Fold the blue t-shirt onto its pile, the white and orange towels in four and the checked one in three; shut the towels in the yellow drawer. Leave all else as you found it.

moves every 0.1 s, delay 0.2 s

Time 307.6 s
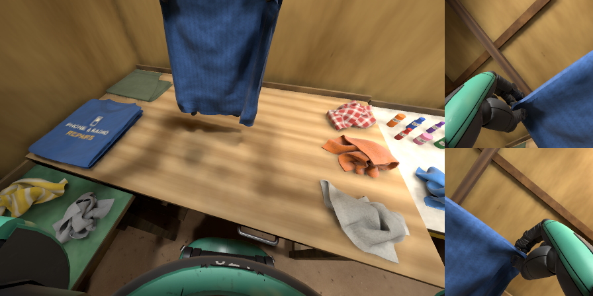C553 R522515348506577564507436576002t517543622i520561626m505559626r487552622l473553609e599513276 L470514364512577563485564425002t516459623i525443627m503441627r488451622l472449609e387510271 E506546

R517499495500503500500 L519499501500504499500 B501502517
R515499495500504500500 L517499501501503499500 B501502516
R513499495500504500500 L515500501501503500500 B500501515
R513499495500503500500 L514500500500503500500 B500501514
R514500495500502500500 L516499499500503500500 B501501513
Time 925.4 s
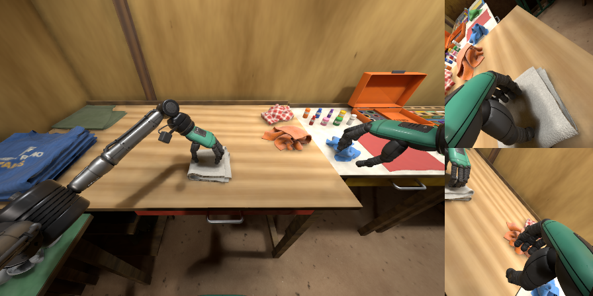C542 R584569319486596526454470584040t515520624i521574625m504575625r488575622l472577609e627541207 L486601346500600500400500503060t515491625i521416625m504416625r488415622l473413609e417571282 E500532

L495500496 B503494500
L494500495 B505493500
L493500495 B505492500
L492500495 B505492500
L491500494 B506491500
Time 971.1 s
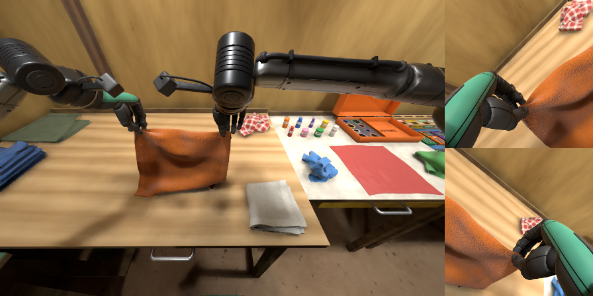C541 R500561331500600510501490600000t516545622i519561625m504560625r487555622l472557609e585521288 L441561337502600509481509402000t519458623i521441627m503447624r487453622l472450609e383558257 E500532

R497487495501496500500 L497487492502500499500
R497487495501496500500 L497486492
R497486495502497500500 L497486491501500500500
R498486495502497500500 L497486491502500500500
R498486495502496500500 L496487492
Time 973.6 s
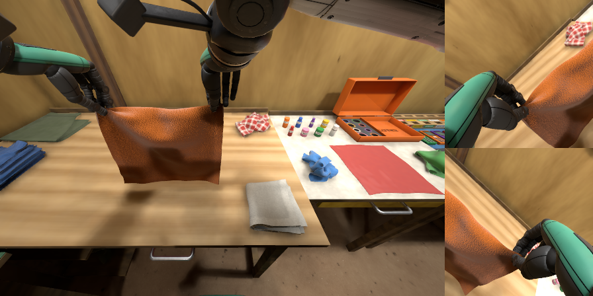C542 R495538323496598520480480596000t516545622i519561625m504560625r487555622l472557609e586512284 L435538324504598519480520404000t519457623i521441627m503447625r487453622l472450609e377549248 E500532

hold
hold
hold
hold
hold
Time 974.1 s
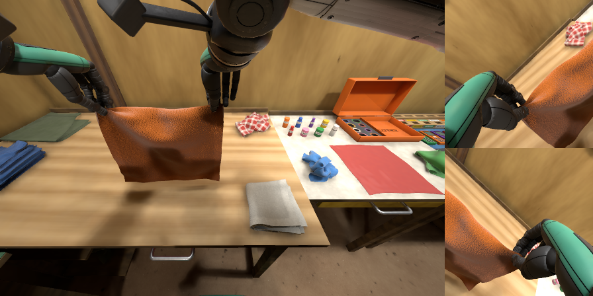C542 R495538323496598520480480596000t516545622i519561625m504560625r487555622l472557609e586512284 L435538324504598519480520404000t519457623i521441627m503447625r487453622l472450609e377549248 E500532

hold
hold
hold
hold
hold
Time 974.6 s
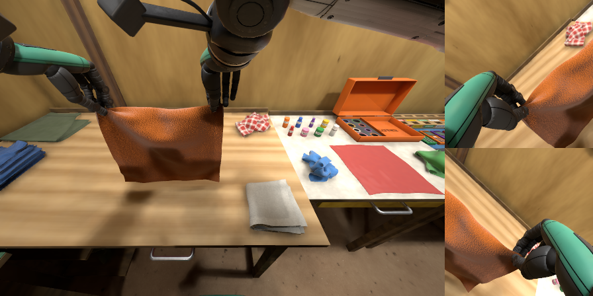C542 R495538323496598520480480596000t516545622i519561625m504560625r487555622l472557609e586512284 L435538324504598519480520404000t519457623i521441627m503447625r487453622l472450609e377549248 E500532

R500500499 L500500499
R500501498 L500501498
R500502496 L500503496
R500503495500499500500 L500505495
R500503495 L500506494500501500500
R500504494500499500500 L500507494e495493485
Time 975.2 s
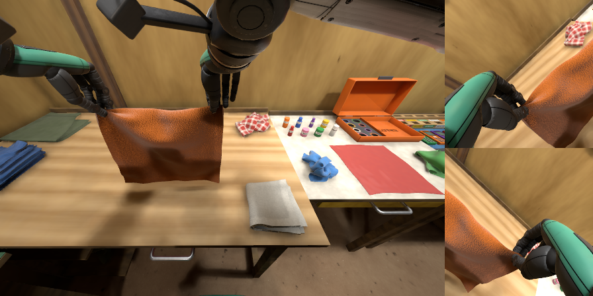C542 R495539322496598520480480596000t516545622i519561625m504560625r487555622l472557609e586512284 L435539323504598519480520404000t519457623i521441627m503447625r487453622l472450609e376548247 E500532

R500504494 L499507494500501500500
R501504494500499500500 L500506494
R501504494 L500506494500501500500
R500504495500499500500 L501507494500501500500
R500505495500499500500 L501507495500501500500
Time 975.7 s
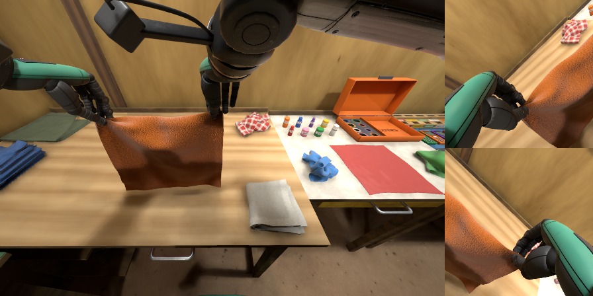C542 R495541319496598520479480596000t516545622i519561625m504560625r487555622l472557609e588513284 L435543320504598519479520404000t519457623i521441627m503447625r487453622l472450609e374545239 E500532

R500505495500499500500 L500507495500501500500e500509495
R500505495500499500500 L500507495500501500500e502514499
R500505495500499500500 L500508495500501500500e502518499
R500506496 L500508496500501500500e503518501
R500506497500499500500 L500507496
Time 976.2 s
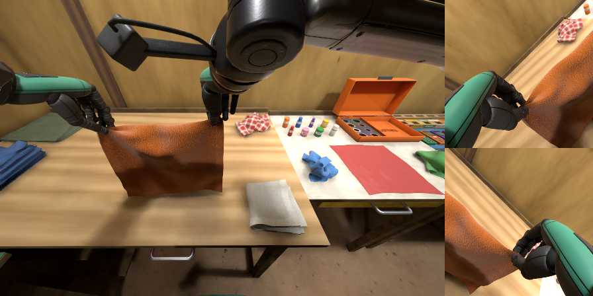C542 R495544317496598520477480595000t516545622i519561625m504560625r487555622l472557609e589514284 L435547317505598519477520405000t519457623i521441627m503447625r487453622l472450609e373548235 E500532

R500507497 L500507497
R500507497 L500508497
R500506497 L500507497
R500505498e500498499 L500506498
R500504499 L500505499
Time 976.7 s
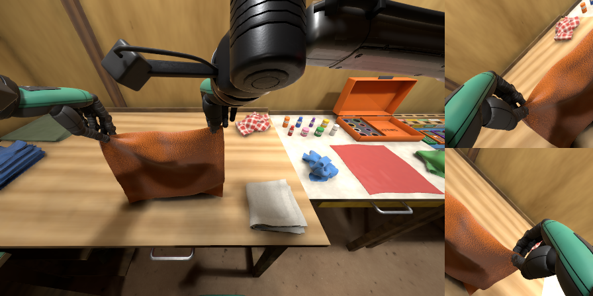C542 R495547315495598519476480595000t516545622i519561625m504559625r487555622l472557609e589516284 L435551315505598519476520405000t519457623i521441627m503447625r487453622l472450609e375556235 E500532

R500502499 L500503499
hold
hold
hold
R500501502 L500501502
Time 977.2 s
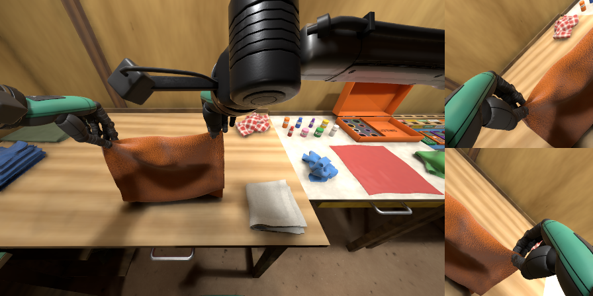C541 R495550315495598520476480595000t516545622i519561625m504559625r487555622l472557609e589516284 L435554315505598519476520405000t519457623i521441627m503447625r487453622l472450609e376560235 E500532

R500502504499501500500 L500502504
R500504507 L501504507499499500500
R500506510498501500500 L501506510498498500500
R500508512498502500500 L500508512498498501500
R500509513498502499500 L500508513498498501500
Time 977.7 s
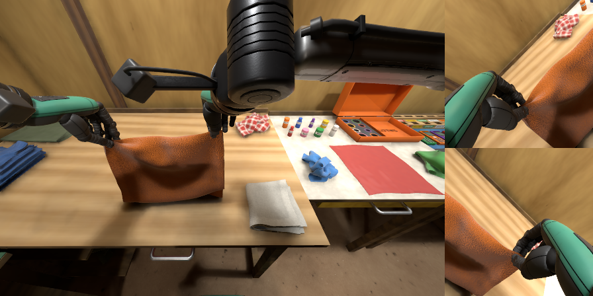C541 R495551316496598519477481595000t516545622i519561625m504559625r487555622l472557609e589517285 L435555317505598518477519405000t519457623i521441627m503447625r487453622l472450609e375558235 E500532

R500509514498502499500 L500509514498498500500
R500509514498503500500 L500509514498497500500
R500509514498503500500 L500509513498497500500
R501510513498502500500 L500509513498498500500
R500510513498502500500 L501510513498498501500
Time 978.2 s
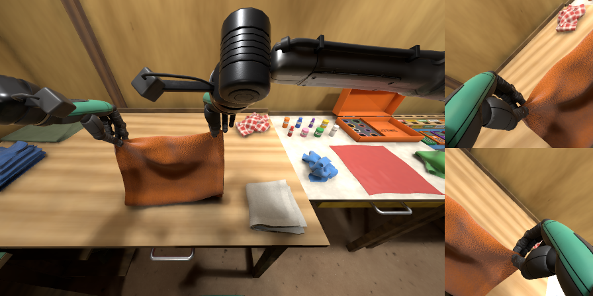C541 R495555323497599515480485597000t516545622i519561625m504559625r487555622l472557609e587519287 L435560324503599514480514403000t519457623i521441627m503447625r487453622l472450609e374550238 E500532

R500510513498503499500 L501510513498498501500
R500510513498503499500 L500510513498497500500
R500510512498502500500 L500510512498497500500
R500510512498502500500e497502502 L500510512498497501500
R501511512498502500500e495500502 L500510513498498501500
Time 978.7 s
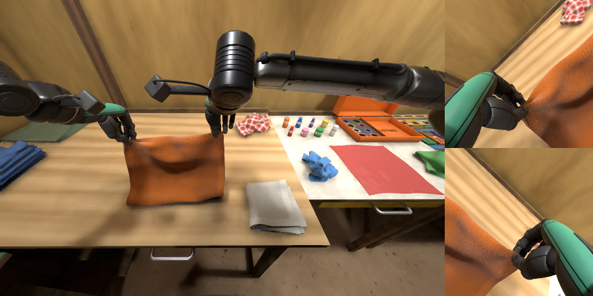C541 R495561330499599510485490598000t516545622i519561625m504559625r487555622l472557609e585522288 L435565330502600510485510402000t519458623i521441627m503447625r487453622l472450609e378557246 E500532

R500510513498503500500e495503503 L500510513498498500500
R500510513498503500500 L500510512499497500500
R500510512498502500500 L500511512499497500500
R500510512499502500500 L501510512499498500500
R500511512499502500500 L501510512499498501500
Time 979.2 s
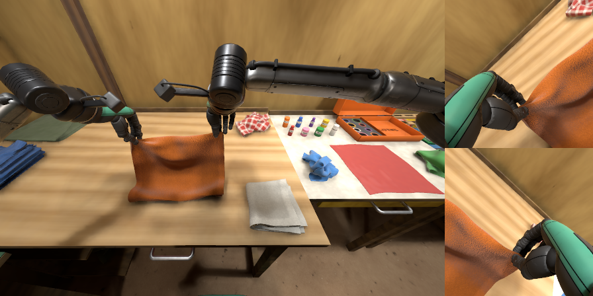C542 R495566337499600506489494599000t516545622i519561625m504559625r487555622l472557609e582523290 L435570337501600506489506401000t519458623i521441627m503447625r487453622l472450609e382561252 E500532

R501511512499503500500 L500511512499498501500
R501511512499503500500 L500512512499497500500
R500511512499502500500 L499511512499497500500
R500511512499502500500 L500510512499498500500
R500511512499502500500 L500510512499498500500
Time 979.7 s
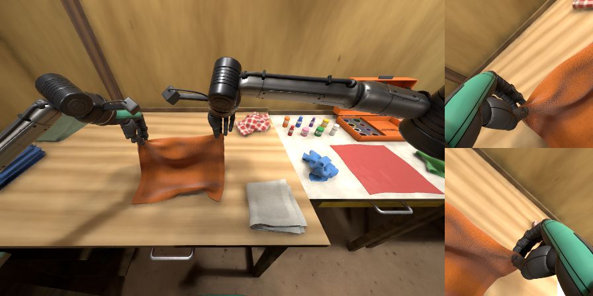C542 R495572343500600504494496600000t516545622i519561625m504559625r487555622l472557609e580527291 L435576344500600503493503400000t519458623i521441627m503447625r487453622l472450609e385564257 E500532

R500511512499502500500 L501511512499497500500
R500510512499503500500 L500511512499497500500
R500510511 L500510511499498500500
R500509509499502500500 L500508509t501469483
R501506506 L500505506500499500500
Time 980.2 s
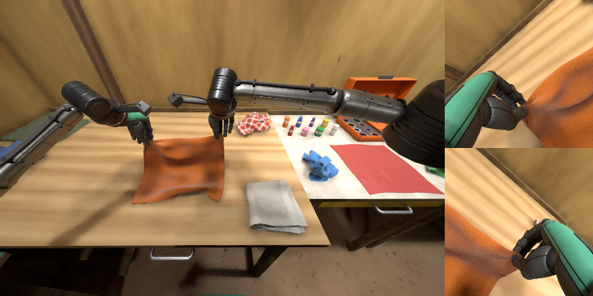C542 R495578350500600501498499600001t516545622i519561625m504559625r487555622l472557609e576530293 L435582350500600501498501400000t519458623i521441627m503447625r487453622l472450609e389567261 E500532

R500503504500501500500e498498500 L500504504
R500501502 L500502502500499500500
hold
hold
hold
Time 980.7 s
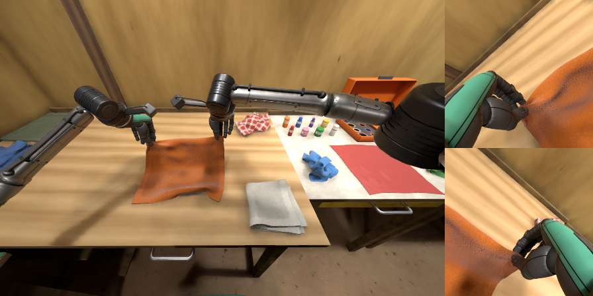C542 R495582353500600500500500600001t516545622i519561625m504559625r487555622l472557609e574531293 L435586354500600500500500400000t519458623i521441627m503447625r487453622l472450609e391568263 E500532

hold
hold
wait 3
R500500502 L500500502
R500500505501500500500 L500500505501500500500
R500501509502500500500 L500501509502500500500
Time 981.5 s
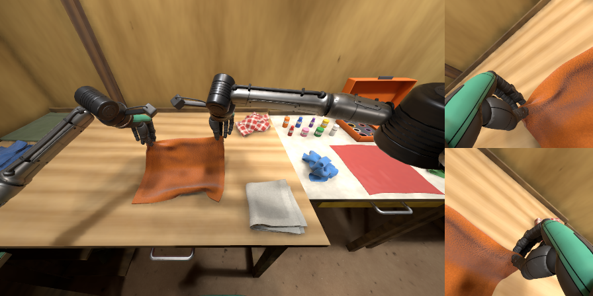C542 R495582353500600500500500600001t516545622i519561625m504559625r487555622l472557609e574531293 L435586354500600500500500400000t519458623i521441627m503447625r487453622l472450609e391568263 E500532

R501502513503500500500 L500501513503500500500
R500502516503500500500 L500501517503500500500
R500503518504500500500 L500501518504499500500
R500503519504500500500 L500502518504499500500
R500502518504500500500 L500502518504500500500
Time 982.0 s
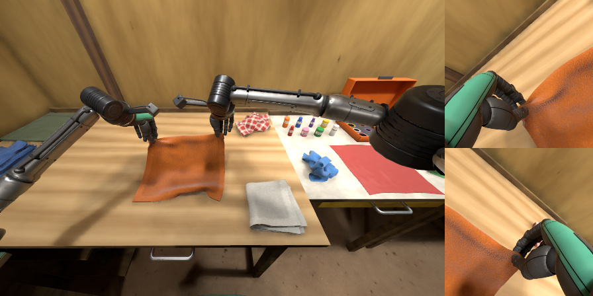C542 R495582359500600504500496600001t516545622i519561625m504560625r487555622l472557609e573532294 L435586359500600504500504400000t519458623i521441627m503447625r487453622l472450609e393569265 E500532

R500501517504500500500 L501502517504500500500
R500502514503500500500 L500501515504500500500
R501501511503500500500 L500500511
R500500507 L500500507502500500500
R500500503
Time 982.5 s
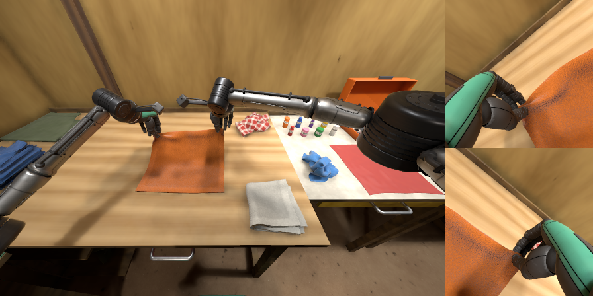C542 R495584369500599510500490599000t516545622i519561625m504560625r487555622l472557609e569534295 L435588369500599510500510401000t519458623i521441627m503447625r487453622l472450609e397570268 E500532

R500500500
hold
hold
R500499498e500496500 L500499498
R500499495 L499499495
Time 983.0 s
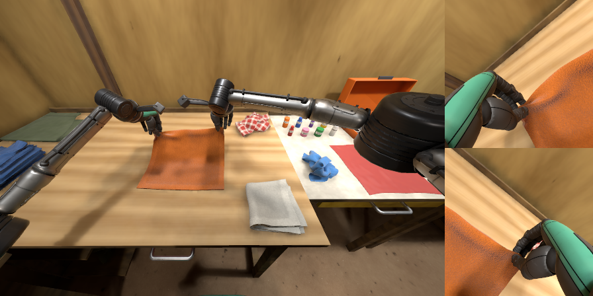C542 R495584371500599512500488599000t516545622i519561625m504560625r487555622l472557609e569534295 L435588371500599512500512401000t519458623i521441627m503447625r487453622l472450609e398570269 E500532

R499498491501500500500 L499498491501500500500
R499497487 L499497488
R499497485501501500500 L499497486501500500500e489497490
R499497484501501500500 L499498485501500500500
R499498484501500500500 L499498484501500500500
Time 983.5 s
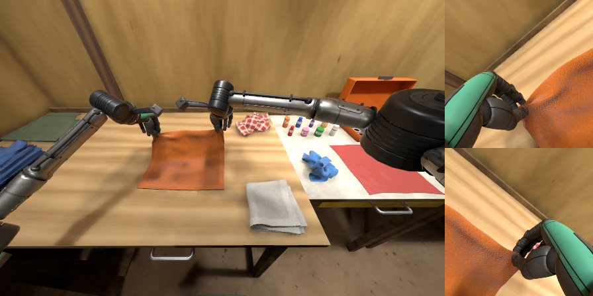C542 R495583366500599513500487599000t516545622i519561625m504560625r487555622l472557609e571533295 L435587367500599513500513401000t519458623i521441627m503447625r487453622l472450609e396571267 E500532

R499499484501500500500 L499498484501500500500
R499500483502500500500 L500499485501500500500
R499501483e506496498 L500500485502500500500
R500502483502500500500 L499501485502500500500
R500503484502500500500 L499503486502500500500
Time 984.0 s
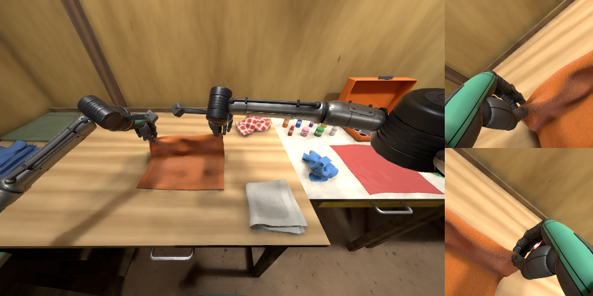C542 R494583358500599516500484599000t516545622i519561625m504560625r487555622l472557609e574533294 L435586359500599516500516401000t519458623i521441627m503447625r487453622l472450609e390569260 E500532

R499505484502500500500 L500504486502500500500
R499506485502500500500 L500504486502500500500
R500507485502500499500i501480492 L500505487502500500500
R500507486502500499500 L500506488502500500500
R500508486502500500500 L500507488502500499500
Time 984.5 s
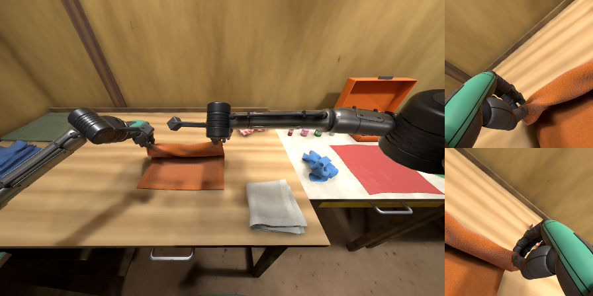C542 R494585350500598520500480598000t516545622i519561625m504560625r487555622l472557609e577533293 L434588352500598520500520402000t519457623i521441627m503447625r487453622l472450609e385569252 E500532

R500509486502500500500l500499500 L500507488502500499500
R500509487502500500500 L500507489502500500500
R500508489m500490496e501501500 L501507490
R500506493501500500500 L500505493501500500500
R500504496 L500503496
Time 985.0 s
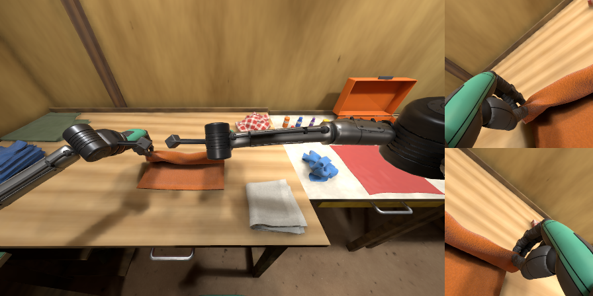C542 R494590342500597524500476597000t516545622i519561625m504560625r487555622l472556609e578535293 L434592346500597524500524403000t519457623i521441627m503447625r487453622l472450609e381567245 E500532

R500502498 L500501498
R500501499
hold
hold
R500500499501500500500 L500501499501500500500
R500502498 L500502499
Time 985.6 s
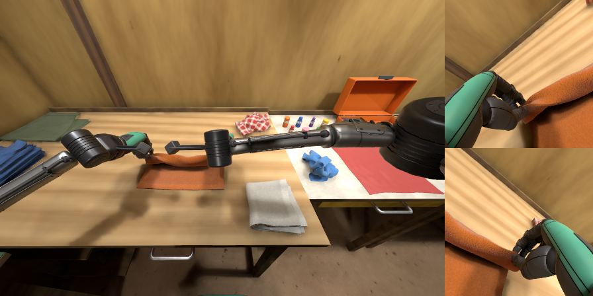C542 R494592341500597525500475597000t516545622i519561625m503559625r487555622l472556609e578535293 L434593344500597524500524403000t519457623i521441627m503447625r487453622l472450609e380566243 E500532

R500505496501500500500 L500503497501500500500
R500507494501500500500 L500505496502500500500
R500508493502500500500 L500507495502500500500
R500509493502500500500 L500508495502500500500
R500510493502500500500 L501508495502500500500
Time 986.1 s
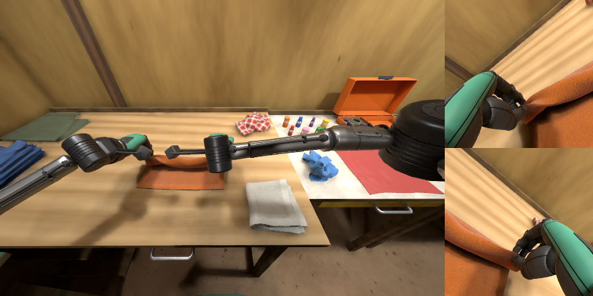C542 R494594339500597526500474597000t516545622i519561625m503559625r487555622l472556609e578536293 L434595343500597526500526403000t519457623i521441627m503447625r487453622l472450609e379565241 E500532

R500510493502500500500 L500508495502500500500
R500510494 L500508496
R500510495501500500500e498502500 L500508497501499500500
R500511496 L500508497
R500509497 L500507497
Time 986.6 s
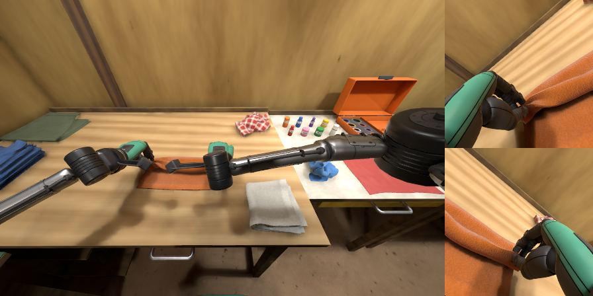C542 R494599336500596529500471596000t516545622i519561625m503559625r487555622l472556609e578540293 L434599341500596529500529404000t519457623i521441627m503446625r487453622l472450609e378565238 E500532

R501507498 L500506498
R500503499 L500504500
L500502500
R500500500
hold
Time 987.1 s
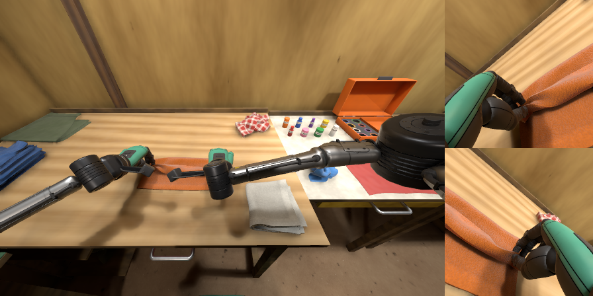C542 R494603335500596530500470596000t516545622i519561625m503559625r487555622l472556609e577542293 L434603340500595530500530405000t519457623i521441627m503446625r487453622l472450609e379566237 E500532

hold
R500499501502500500500t503523488i501481493m501491496 L500499500501500500500t501473486i499525490m501508496r500499500
R500499501503500500500t501510496i501488496m501495498r500503500l500503500 L500498501503500500500t499485494i499516494m501504498r500495500l500496500
R500498501504500500500t499494501i501497499m501500500r500506500l500506500 L500498502504500500500t497504500i501502498m501495500r500491500l499488501
R500497503504500500500t498488503i501499500m500501501l500507500 L500498503504500500500t497506501i502503498m501497500l500494500
R500497503504500500500t498483503i501503500m500505500r500507500l500508500 L500497504504500500500t496513501i501498498m501492500r501493499l500490500
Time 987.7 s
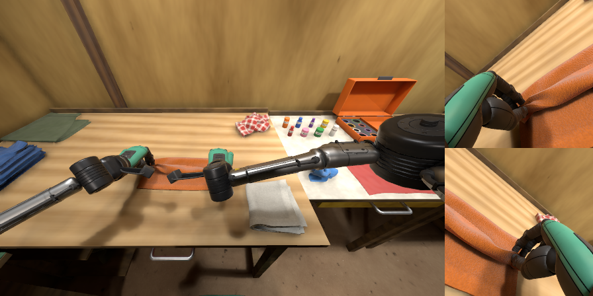C542 R494603335500595532500468595001t517544622i520561626m504559625r487556622l472557609e577542293 L434603340500595532500532405000t518457623i520440627m503446625r487450622l472448609e378566236 E500532

R500497503504500500500i501502500m500503500r500503500l500504500 L500497504504500500500t496508501i500501498m500496500r500495500l501497499
R500497503504500500500t500490500i500507500m500507500r500507499l500507500 L500497503504500500500t497511500i500494498m500492500r500491500l500494500
R500497503504500500500t500500499i500501500m500501500r500502500l500501500 L500497503504500500500t499503500i500498500m500498500r500495500l500496500
R500497503504500500500t500497500i500506500m500506500r500506500l500506500 L500497503504500500500t501506500i500492501m500493501r500491500l500492500
R500497503504500500500t500499500i500502500m500502500r500502500l500502500 L500497503504500500500t501501500i500496501m500497500r500496500l500494500
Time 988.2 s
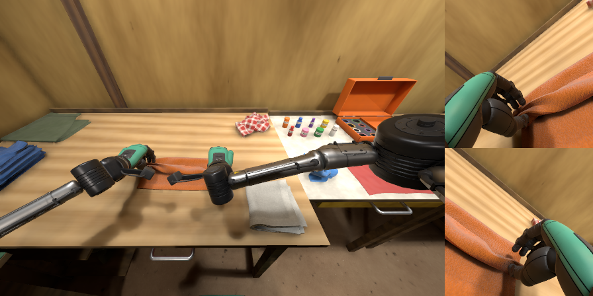C542 R494602337500592539500461592023t515527625i521564625m504565625r487565622l472567609e577542293 L434602342500592539500539408018t514471624i521438624m504437625r487438622l472437609e379567236 E500532

R500497503503500500500t500493500i500508500m500507500r500508500l500508500 L500496503504500500500t501507500i500492500m500492500r500491500l500491500
R500497503503500500500t500499500i500502500m500501500r500502500l500502500 L500496503504500500500t500501500i500498500m500499500r500498500l500498500
R500496503504500500500t500494500i500506500m500506500r500506500l500506500 L501497503504500500500t500506500i500494500m500494500r500494500l500494500
R500497502504500500500t500494500i500506500m500506500r500506500l500506500e498496501 L500497502504500500500t500507500i500493500m500493500r500493500l500493500
R500498501 L500498501
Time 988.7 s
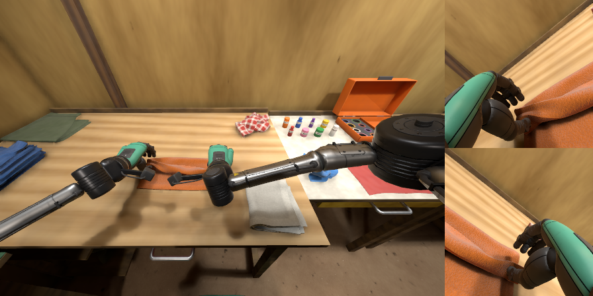C542 R494600339500589545500455589032t515523624i521571626m504570625r487571622l472573609e576542293 L434600344500589545500545411031t515476624i521430625m504430625r487430621l472428609e379568235 E500532

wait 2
L500499500
R500499500t500498500i500502500m500502500r500502500l500502500 Lt500502500i500498500m500498500r500498500l500498500
R500497500t500494500i500505500m500505500r500505500l501505500 L500497500t500505500i500495500m500495500r500495500l500495500
R500494500m500505500 L500494500499500500500
R501489499499500500500l500503500 L500488499
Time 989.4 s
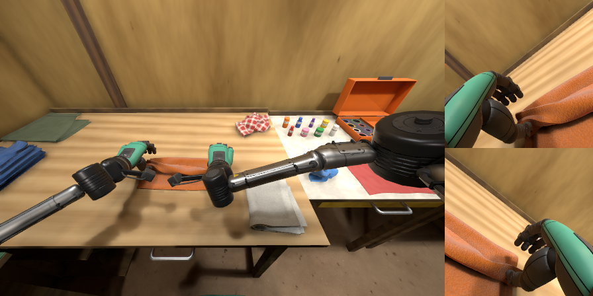C542 R494599340500588548500452588045t515517624i521577626m504577625r487577622l472579609e576541293 L434599345500588548500548412045t515483624i521423625m504423625r487422622l472421610e379569234 E500532

R501484498498500500500 L500484498498500500500
R501481498498500500500 L500481498
R502479498498500500500t500499500i500502500m500502500r500502500l500502500 L500480498498500500500t500502500i500498500m500498500r500498500l500498500
R504479499497500500500e506487498 L499479498497500500500e495485505
R505479499496500500500e507486497 L498479498496500500500
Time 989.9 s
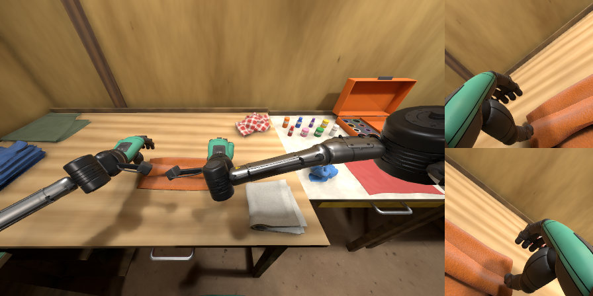C542 R494593339500589546500454589055t515512624i521581626m504582626r487582622l472584609e577538293 L434593344500589546500546411054t515488624i521419625m504418625r487418622l472416610e378565236 E500532

R507480499496500500500e509488496 L497480498496500500500
R508480499496500500500 L497481497496500500500
R509481499496500500500 L496481497496500500500
R511481500496500500500 L496481498495500500500
R512481500495500500500 L496482498495500500500
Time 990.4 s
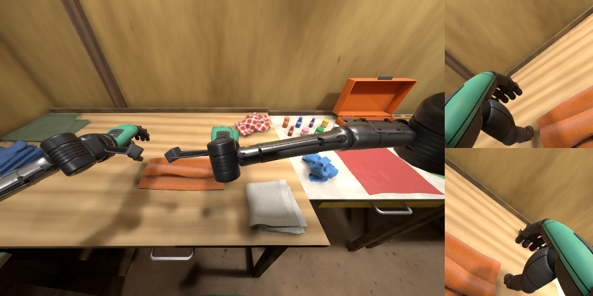C542 R497582338500592540500460592057t514511624i522583626m504583625r487584622l472586609e582532291 L433582343500592540500540408058t515489624i521417625m504417625r487416622l472414610e376559238 E500532

R511481500495500500500 L496482498496500500500
R511483500496500500500 L495483498496500500500
R509485500497500500500e509490494 L496485498496500500500
R507489500497500500500 L498489498
R505493500 L498493499499500500500
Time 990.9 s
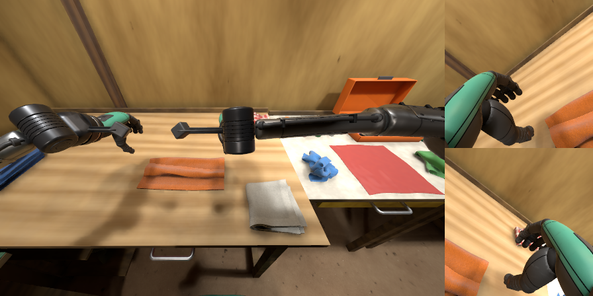C542 R503573338500595532500468595057t514511624i522583626m504583625r487584622l472586609e589528288 L431573342500595532500532405058t515489624i521417625m504417625r487416622l472414610e376555240 E500532

R502496500 L499497499499500500500
hold
L500499500
hold
Rt500497500i499502500m500502500r500502500l500502500 L500500500t500503500i500498500m500498500r500498500l500498500
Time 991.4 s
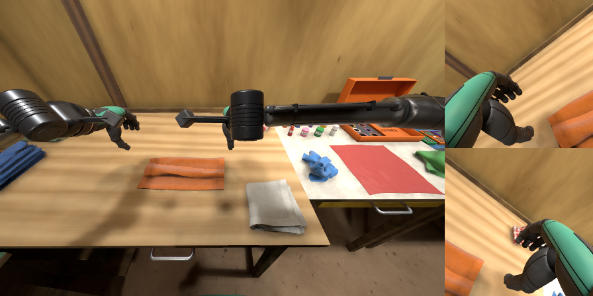C542 R505569338500595530500470595057t514511624i522583626m504583625r487584622l472586609e591525286 L430569341500596529500529404058t515489624i521417625m504417625r487416622l472414610e376555241 E500532

R499502500499500500500t500493500i499506500m500506500r500506500l501503500 L501502500499500500500t500506500i500494500m500494500r500494500l500495499
R497505499498500500500 L502505500498500500500
R494510499496500500500i500504500l500502499 L504510500496500500500
R491514499495500500500l500502499 L506514500495500500500
R489517499494500500500 L508516501494500500500l500499500
R488518498493500500500 L508518501493500500500
